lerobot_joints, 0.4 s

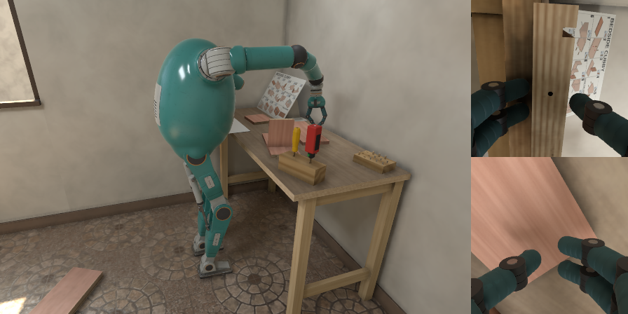R joints 101 25 -112 56 110 -63 86, 589 -97 859, 9 -10 -99, 76 -64 13, 13, tips 0 -16 145, 12 15 146, -12 14 146. L joints -23 6 52 80 -52 67 -112, 179 546 770, 100 0 0, 0 1 100, 33, tips 0 26 145, 12 -25 146, -12 -25 146. Torso joints 485. Base. Camera -294 -1368 1325, 29 87 -41, 95 -32 1
{"right_j1.pos": 101.0, "right_j2.pos": 25.4, "right_j3.pos": -111.7, "right_j4.pos": 56.0, "right_j5.pos": 110.0, "right_j6.pos": -63.0, "right_j7.pos": 86.4, "right_grip.pos": 11, "right_thumb_x.pos": 0.0, "right_thumb_y.pos": -15.8, "right_thumb_z.pos": 145.4, "right_index_x.pos": 11.5, "right_index_y.pos": 15.2, "right_index_z.pos": 146.3, "right_middle_x.pos": -11.5, "right_middle_y.pos": 14.4, "right_middle_z.pos": 146.1, "left_j1.pos": -23.1, "left_j2.pos": 5.8, "left_j3.pos": 52.5, "left_j4.pos": 79.8, "left_j5.pos": -51.6, "left_j6.pos": 67.3, "left_j7.pos": -111.8, "left_grip.pos": 27, "left_thumb_x.pos": 0.0, "left_thumb_y.pos": 25.7, "left_thumb_z.pos": 145.3, "left_index_x.pos": 11.5, "left_index_y.pos": -24.8, "left_index_z.pos": 146.5, "left_middle_x.pos": -11.5, "left_middle_y.pos": -24.8, "left_middle_z.pos": 146.5, "t1.pos": 485.5, "forward.pos": 0.0, "left.pos": 0.0, "turn_left.pos": 0.0}

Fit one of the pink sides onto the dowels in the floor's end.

{"right_j1.pos": 101.0, "right_j2.pos": 25.4, "right_j3.pos": -111.7, "right_j4.pos": 56.0, "right_j5.pos": 110.0, "right_j6.pos": -63.0, "right_j7.pos": 86.4, "right_grip.pos": 11, "right_thumb_x.pos": 0.0, "right_thumb_y.pos": -15.8, "right_thumb_z.pos": 145.3, "right_index_x.pos": 11.5, "right_index_y.pos": 15.1, "right_index_z.pos": 146.3, "right_middle_x.pos": -11.5, "right_middle_y.pos": 13.9, "right_middle_z.pos": 145.8, "left_j1.pos": -23.1, "left_j2.pos": 5.8, "left_j3.pos": 52.4, "left_j4.pos": 79.9, "left_j5.pos": -51.7, "left_j6.pos": 67.1, "left_j7.pos": -111.7, "left_grip.pos": 20, "left_thumb_x.pos": 0.0, "left_thumb_y.pos": 21.7, "left_thumb_z.pos": 145.3, "left_index_x.pos": 11.5, "left_index_y.pos": -19.8, "left_index_z.pos": 146.5, "left_middle_x.pos": -11.5, "left_middle_y.pos": -19.8, "left_middle_z.pos": 146.5, "t1.pos": 485.4, "forward.pos": 0.0, "left.pos": 0.0, "turn_left.pos": 0.0}
